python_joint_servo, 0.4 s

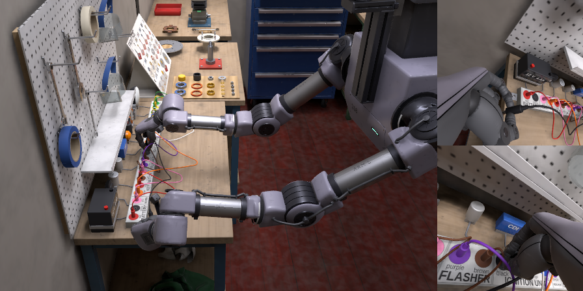R joints 37 14 59 -7 -61 28, 665 -459 53, 3 -4 -100, 85 -53 5, 0, tips 13 40 124, 20 48 124, 5 60 128, -12 44 55, -28 40 50. L joints 48 -9 51 39 -76 37, 673 0 119, -29 -86 -42, -86 5 51, 1, tips 15 -34 108, 22 -56 109, 5 -45 63, -12 -43 56, -28 -40 51. Torso joints 523. Base. Camera 676 949 1000, -16 -81 -56, -98 19 0
right.servo_j([0.648, 0.243, 1.026, -0.130, -1.068, 0.497])
right.gripper.move(0.000)
right.move_thumb(0.013, 0.040, 0.124)
right.move_index(0.020, 0.048, 0.124)
right.move_middle(0.005, 0.060, 0.128)
right.move_ring(-0.012, 0.044, 0.055)
right.move_little(-0.028, 0.040, 0.050)
left.servo_j([0.845, -0.154, 0.895, 0.675, -1.333, 0.647])
left.gripper.move(0.001)
left.move_thumb(0.015, -0.034, 0.108)
left.move_index(0.022, -0.056, 0.109)
left.move_middle(0.005, -0.045, 0.063)
left.move_ring(-0.012, -0.043, 0.056)
left.move_little(-0.028, -0.040, 0.051)
torso.move(0.523)
base.move(0.000, 0.000, 0.000)

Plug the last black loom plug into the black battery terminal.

right.servo_j([0.690, 0.210, 0.927, -0.245, -1.049, 0.496])
right.move_thumb(0.017, 0.056, 0.118)
right.move_index(0.021, 0.042, 0.122)
right.move_middle(0.005, 0.044, 0.121)
left.gripper.move(0.000)
left.move_thumb(0.017, -0.040, 0.106)
left.move_index(0.022, -0.050, 0.107)
left.move_ring(-0.012, -0.042, 0.056)
left.move_little(-0.028, -0.041, 0.051)
